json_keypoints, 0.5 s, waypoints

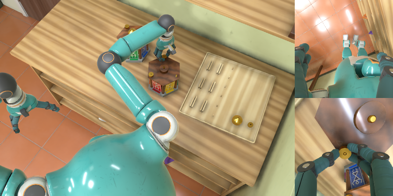R 453 -467 142, 1 0 -100, -5 100 0, 13, tips 0 -16 145, 12 14 146, -12 15 146. L 300 146 377, 0 0 -100, 0 -100 0, 126, tips 0 75 145, 12 -74 147, -12 -74 147. Base. Camera -225 -51 1257, 41 -19 -89, -47 -88 -3
{"right": {"points": [451.7, -467.0, 261.6, 453.5, -483.5, 141.6, 451.8, -450.3, 141.6], "thumb": [0.0, -15.7, 144.5], "index": [11.5, 14.3, 145.8], "middle": [-11.5, 14.9, 145.9]}, "left": {"points": [300.0, 145.6, 496.7, 300.2, 72.7, 376.6, 300.2, 218.8, 376.7], "thumb": [0.0, 75.1, 145.4], "index": [11.5, -74.1, 146.5], "middle": [-11.5, -74.1, 146.5]}, "base": [0.0, 0.0, 0.000]}

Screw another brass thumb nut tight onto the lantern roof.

{"right": {"points": [450.6, -466.1, 261.6, 448.8, -475.9, 141.6, 453.0, -456.1, 141.6], "thumb": [0.0, 3.4, 135.7], "index": [11.5, 0.6, 140.1], "middle": [-11.5, 1.0, 140.7]}, "left": {"points": [299.4, 146.7, 496.5, 299.4, 73.5, 376.6, 299.5, 219.6, 376.4]}, "base": [0.4, -0.1, 0.000]}
